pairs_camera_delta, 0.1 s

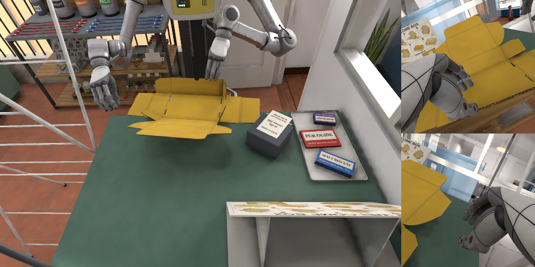R -316 -108 886, 33 88 33, -6 37 -93, 32, tips 15 27 134, 25 74 135, 6 75 135, -11 75 131. L 37 -248 1002, -20 74 64, 12 -63 77, 35, tips 14 -25 134, 24 -75 135, 6 -76 135, -11 -76 132. Base. Camera 690, -7 -66 -75

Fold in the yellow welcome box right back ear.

R: position x=-2 y=+9 z=-8 rotation rx=-1.9 ry=+0.5 rz=-0.2 grip=-1 thumb thumb_x=+0 thumb_y=+0 thumb_z=+0 index index_x=+0 index_y=+0 index_z=+0 middle middle_x=+0 middle_y=+0 middle_z=+0 | L: position x=+3 y=-6 z=+18 rotation rx=-3.1 ry=+9.2 rz=-7.8 grip=-12 thumb thumb_x=+0 thumb_y=-7 thumb_z=-1 index index_x=+0 index_y=+4 index_z=+0 middle middle_x=+0 middle_y=+2 middle_z=+0 ring ring_x=+0 ring_y=+0 ring_z=+0
